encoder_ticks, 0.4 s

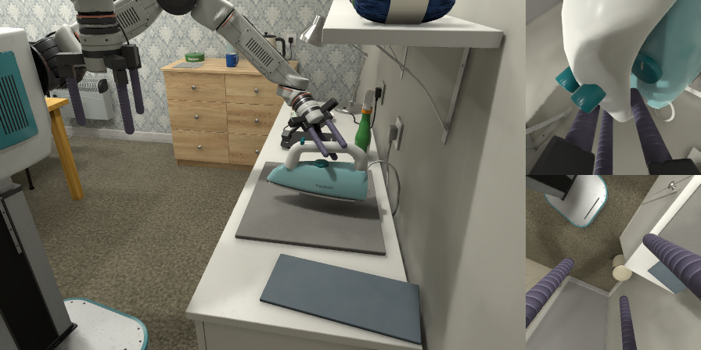R joints 129 19 80 108 96 100 -128, 432 57 347, 0 0 -100, 0 100 0, 116. L joints 125 22 -18 77 100 -64 -44, 794 413 188, 67 -54 -51, -8 63 -78, 44. Torso joints 757. Camera 941 -444 575, -33 82 -47, 93 38 0
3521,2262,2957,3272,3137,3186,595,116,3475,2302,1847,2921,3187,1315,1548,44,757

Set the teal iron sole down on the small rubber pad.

3521,2262,2957,3273,3137,3186,596,116,3495,2232,1882,2918,3173,1358,1595,35,757
